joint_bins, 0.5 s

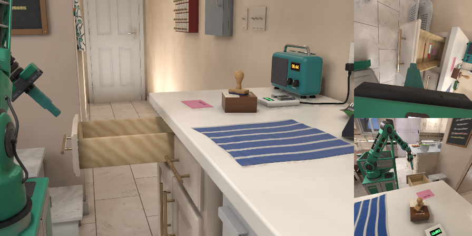R joints -83 30 33 112 74 33 157, 368 452 169, 67 2 -74, 74 -3 67, 0. Camera 479 -860 462, 22 94 -24, 97 -23 -1

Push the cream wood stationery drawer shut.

112 158 104 127 118 109 146 0
